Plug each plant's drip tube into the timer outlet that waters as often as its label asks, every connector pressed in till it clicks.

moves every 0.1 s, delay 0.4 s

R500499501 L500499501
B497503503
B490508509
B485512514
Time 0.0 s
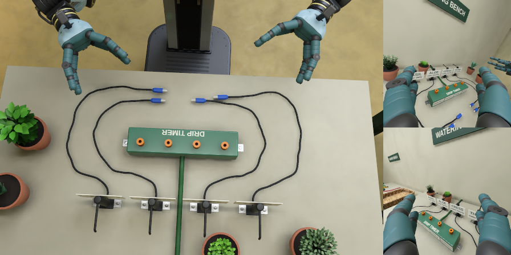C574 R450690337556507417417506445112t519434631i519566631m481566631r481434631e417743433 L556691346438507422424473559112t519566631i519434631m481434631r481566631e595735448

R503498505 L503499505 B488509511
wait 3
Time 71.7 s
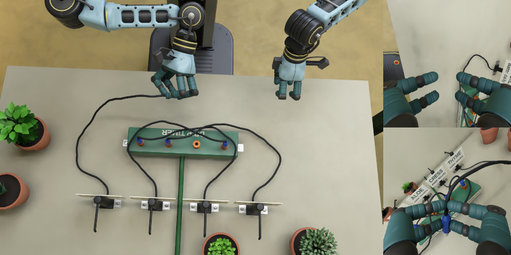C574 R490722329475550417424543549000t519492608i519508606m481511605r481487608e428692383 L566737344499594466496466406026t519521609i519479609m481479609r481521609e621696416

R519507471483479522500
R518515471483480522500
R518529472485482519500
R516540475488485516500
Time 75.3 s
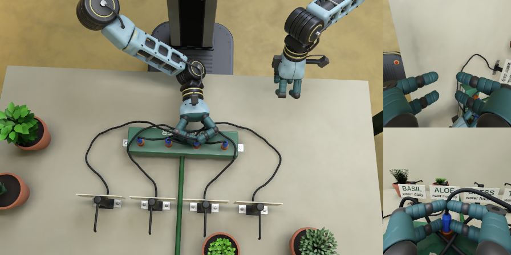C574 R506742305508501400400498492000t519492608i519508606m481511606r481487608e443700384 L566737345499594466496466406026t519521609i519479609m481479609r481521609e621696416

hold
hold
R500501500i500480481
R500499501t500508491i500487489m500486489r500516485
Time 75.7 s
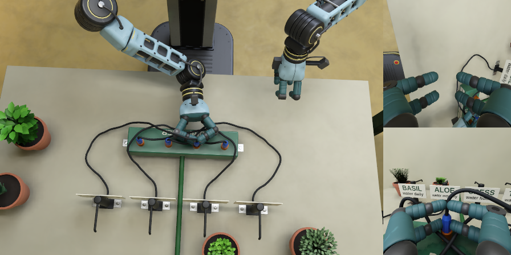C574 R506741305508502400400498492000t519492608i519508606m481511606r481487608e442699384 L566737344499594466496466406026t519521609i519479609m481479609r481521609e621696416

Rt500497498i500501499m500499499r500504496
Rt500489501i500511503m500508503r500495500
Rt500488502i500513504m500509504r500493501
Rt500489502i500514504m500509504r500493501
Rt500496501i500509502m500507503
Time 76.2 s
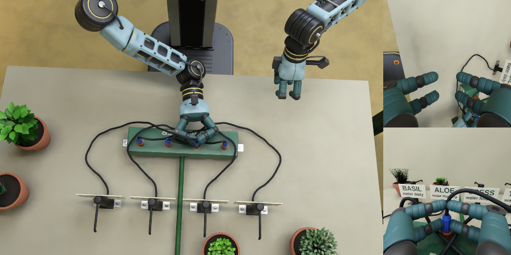C574 R506741305508502400400498492000t519492608i519508606m481511606r481487609e442699384 L566737344499594466496466406026t519521609i519479609m481479609r481521609e621696416

Ri500502500m500505502r500496500
R498499505t500499500i500500499m500505501r500496500
R497497513t500499500r500496500
R496494523
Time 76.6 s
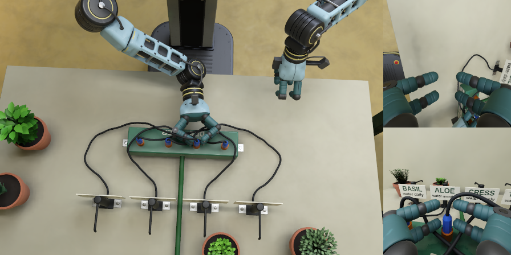C574 R506741305508502400400498492024t519480609i519520609m481519609r481481609e442699384 L567737344499594466496466406026t519521609i519479609m481479609r481521609e621696416

R493490534501500500500
R490485539503500500500t500493503i500508504m500509503r500491504
R487481540508500501500t500493504m500510504r500490505
R485477536513500501500m500506503r500495504
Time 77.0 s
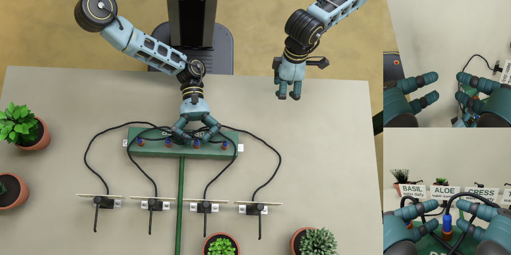C574 R506741308508502400400498492026t519479609i519521609m481524610r481477609e440698383 L566737344499594466496466406026t519521609i519479609m481479609r481521609e621696416

R484475532517501501500t500497501m500502501r500498501
R484472529518501501500m500500499e472466501
R482469527518500501500r500501500e476455502
R482470523516500502500e480450503 Le499501499
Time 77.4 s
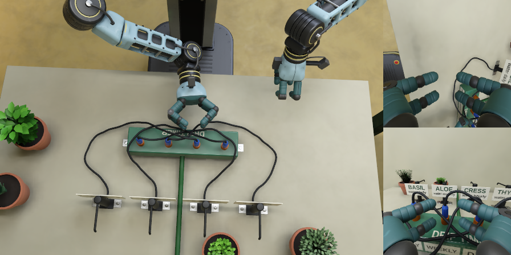C574 R503736319508507401400498491037t519473612i519527612m481529613r481472613e431693383 L566737344498594466496466406026t519521609i519479609m481479609r481521609e621696416

R484474518511500501500e484458505
R488482513507501501500e491471504
Re496486502 L499500501
hold
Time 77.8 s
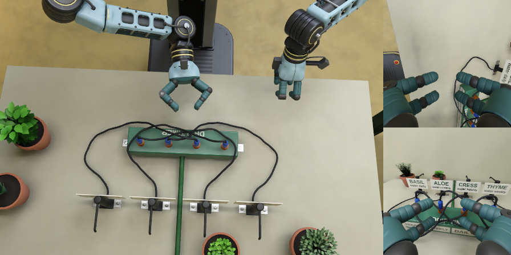C574 R498728329508527404400498491041t519471613i519528613m481529613r481471613e422680384 L566737344499594466496466406026t519521609i519479609m481479609r481521609e621696416

hold
hold
hold
hold
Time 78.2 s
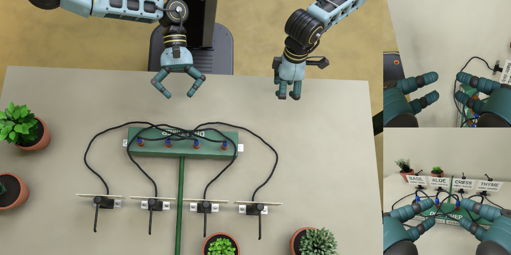C574 R494722333507535407400498491041t519472613i519528613m481528613r481472613e420673385 L566737344499594466496466406026t519521609i519479609m481479609r481521609e621696416

hold
hold
hold
hold
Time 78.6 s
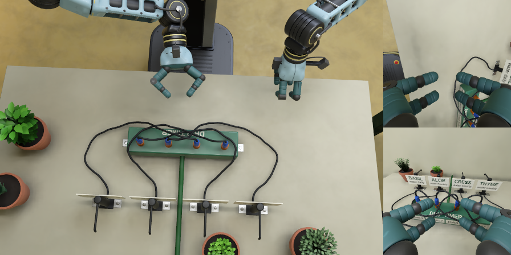C574 R494723333507535407400498492041t519472613i519528613m481528613r481472613e420673385 L566738344499594466496466406026t519521609i519479609m481479609r481521609e621696416

hold
hold
hold
hold
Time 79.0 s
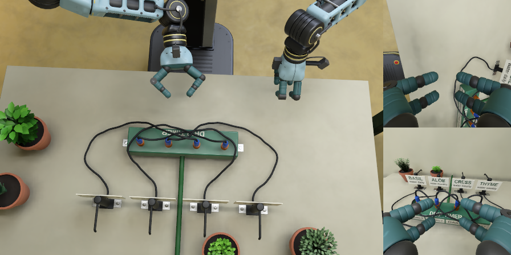C574 R494723333507535407400498492041t519472613i519528613m481528613r481472613e420673385 L566738344499594466496466406026t519521609i519479609m481479609r481521609e621696416

done
